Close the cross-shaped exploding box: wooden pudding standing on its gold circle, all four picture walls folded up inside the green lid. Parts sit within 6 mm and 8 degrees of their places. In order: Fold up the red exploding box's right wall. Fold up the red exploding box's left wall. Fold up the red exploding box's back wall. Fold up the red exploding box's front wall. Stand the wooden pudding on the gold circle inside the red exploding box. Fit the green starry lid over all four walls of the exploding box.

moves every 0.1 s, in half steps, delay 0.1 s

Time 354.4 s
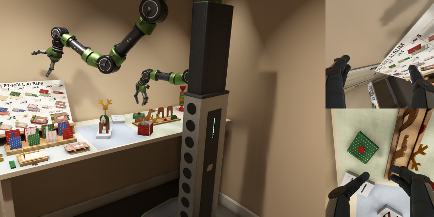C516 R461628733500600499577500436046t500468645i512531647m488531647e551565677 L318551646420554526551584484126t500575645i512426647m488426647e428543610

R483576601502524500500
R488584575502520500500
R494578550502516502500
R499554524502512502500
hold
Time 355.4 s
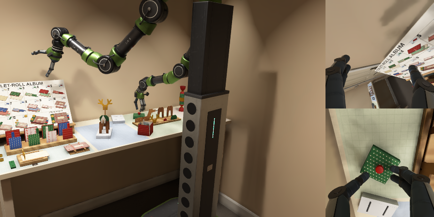C516 R458645751499600500565501424046t500468645i512531647m488531647e536558690 L318551645420554526551584484126t500575645i512426647m488426647e429543610

R499522504i500495500m500495500
R499530504t500505500i500495500m500495500
R500534502t500504500i500495500m500495500
R502530500498500500500t500504500i500495500m500495500
R502522498t500504500i500495500m500495500
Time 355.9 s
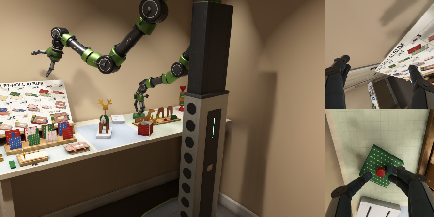C516 R457650752500600500565500424034t500474645i512525646m488525647e533556692 L318551646420554526551584484126t500575645i512426647m488426647e429543610

R502512500t500504500i500495500m500495500
R504506499t500504500i500495500m500495500
Rt500504500i500495500m500495500
Rt500504500i500495500m500495500
Rt500504500i500495500m500495500
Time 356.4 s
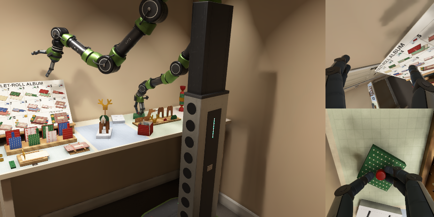C516 R457653752500600499565500424021t500479645i512518646m488518647e531555694 L318551646420554526551584484126t500575645i512426647m488426647e429543610

Rt500504500i500495500m500495500
R502498500t500502500i500495500m500495500
Rt500501500i500499500m500499500
Rt500504498i500498498m500497498
Rt500508497i500496498m500495498
Rt500509496i500494497m500493497
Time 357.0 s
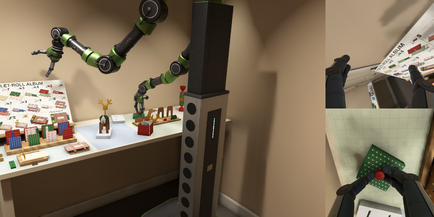C516 R457653752500600499565500424015t500482645i512514646m488514647e531555694 L318551645420554526551584484126t500575645i512426647m488426647e429543610

Rt500508497i500494498
hold
Rt500507498
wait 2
R486480486502502500500
R470460468500504500500
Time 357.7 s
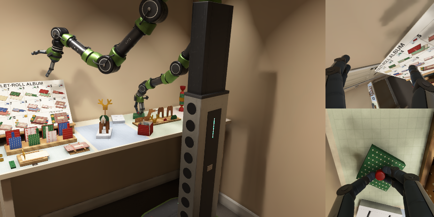C516 R457653752500600499565500424014t500483645i512513646m488514646e531555694 L318551646420554526551584484126t500575645i512426647m488426647e429543610

R453438444500508500500
R448424421500512500500
R453420399500514500500
R462420386500514500500
R478428376500514500500
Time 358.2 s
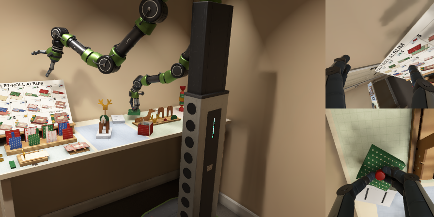C516 R448640738500600500560500420014t500483645i512513646m488514646e532557687 L318551645420554526551584484126t500575645i512426647m488426647e429543610

R491434370500514500500
R505444366500512500500
R516452363498512500500
R528462360498514500500
R538468362498514500500
